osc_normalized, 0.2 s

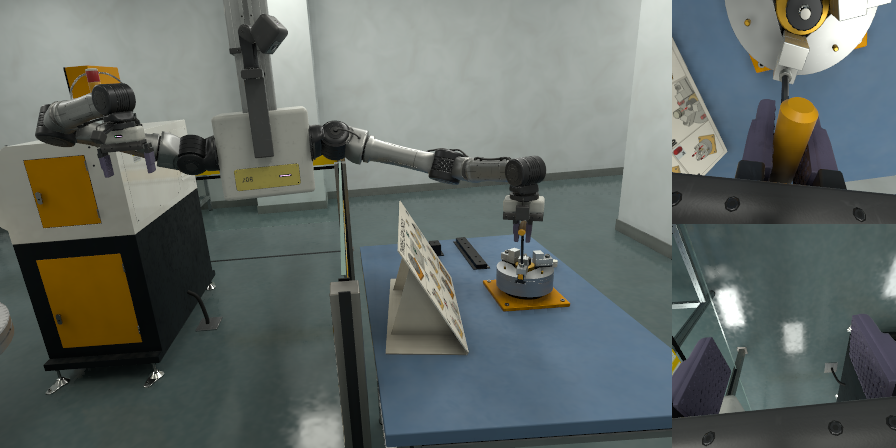R 364 -325 463, 0 0 -100, 0 -100 0, 94. L 481 663 201, 0 0 -100, 53 85 0, 17. Base. Camera 1543 86 628, -95 8 -30, 11 99 -9

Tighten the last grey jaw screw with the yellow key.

[0.000, 0.000, 0.000, 0.000, 0.000, 0.000, -1.00, -0.004, -0.001, 0.004, 0.000, 0.001, -0.446, 0.84, 0.000, 0.000, 0.000]
